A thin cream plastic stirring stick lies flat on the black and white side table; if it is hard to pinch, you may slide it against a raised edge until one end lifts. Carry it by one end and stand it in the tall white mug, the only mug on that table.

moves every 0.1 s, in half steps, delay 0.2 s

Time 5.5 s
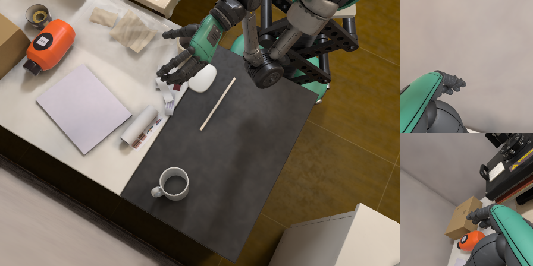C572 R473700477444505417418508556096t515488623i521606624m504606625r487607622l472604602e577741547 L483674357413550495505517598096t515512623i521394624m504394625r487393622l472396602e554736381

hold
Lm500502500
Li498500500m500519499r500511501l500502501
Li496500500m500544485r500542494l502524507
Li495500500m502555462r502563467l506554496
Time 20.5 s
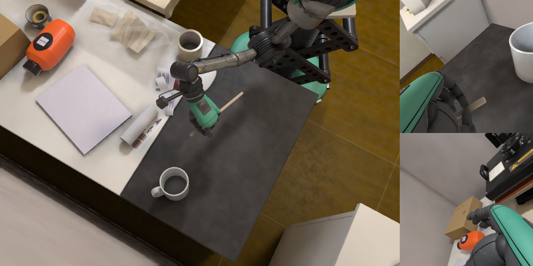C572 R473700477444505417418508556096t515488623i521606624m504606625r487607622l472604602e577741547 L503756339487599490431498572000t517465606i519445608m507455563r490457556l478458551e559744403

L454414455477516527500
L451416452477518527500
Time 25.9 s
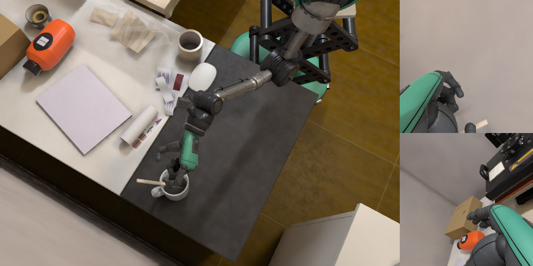C572 R473700477444505417418508556096t515488623i521606624m504606625r487607622l472604602e577741547 L477722299418546465466510593028t516483607i516423608m506456574r490460566l478460559e568744386

L507474503
L502490501
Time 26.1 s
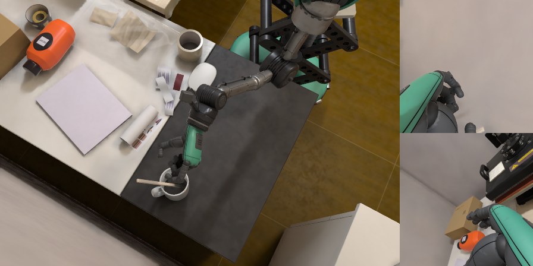C572 R473700477444505417418508556096t515488623i521606624m504606625r487607622l472604602e577741547 L479715300418546465466510593028t516483607i516423608m506456574r490460566l478460559e567743384

hold
hold
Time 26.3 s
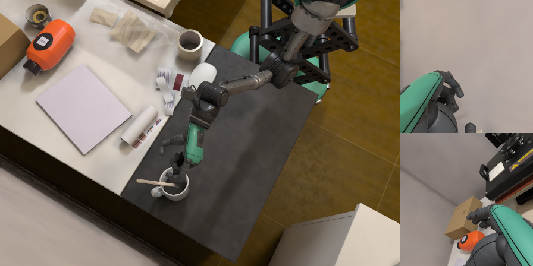C572 R473700477444505417418508556096t515488623i521606624m504606625r487607622l472604602e577741547 L479714300418546465466510593028t516483607i516423608m506456574r490460566l478460559e567743384

hold
hold
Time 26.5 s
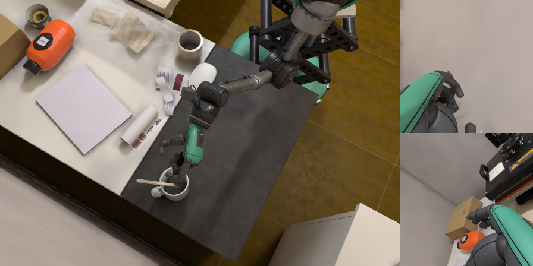C572 R473700477444505417418508556096t515488623i521606624m504606625r487607622l472604602e577741547 L479714300418546465466510593028t516483607i516423608m506456574r490460566l478460559e567743384

hold
hold
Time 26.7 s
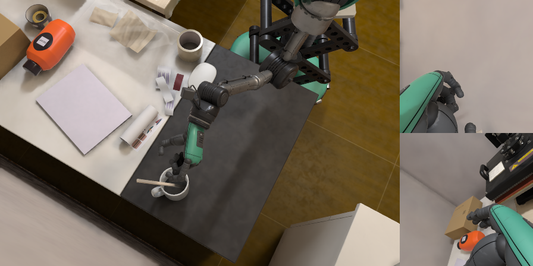C572 R473700477444505417418508556096t515488623i521606624m504606625r487607622l472604602e577741547 L479714300418546465466510593028t516483607i516423608m506456574r490460566l478460559e567743384

hold
hold
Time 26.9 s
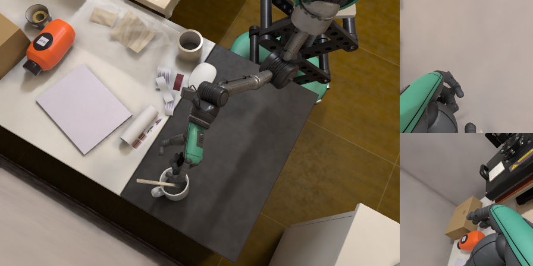C572 R473700477444505417418508556096t515488623i521606624m504606625r487607622l472604602e577741547 L479714300418546465466510593028t516483607i516423608m506456574r490460566l478460559e567743384

hold
hold
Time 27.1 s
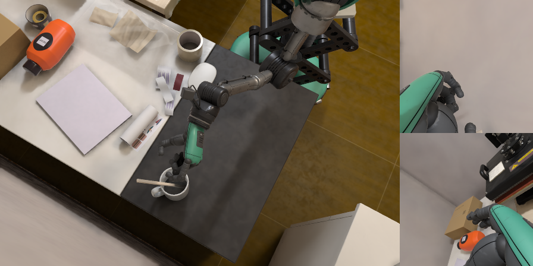C572 R473700477444505417418508556096t515488623i521606624m504606625r487607622l472604602e577741547 L479714300418546465466510593028t516483607i516423608m506456574r490460566l478460559e567743384

done
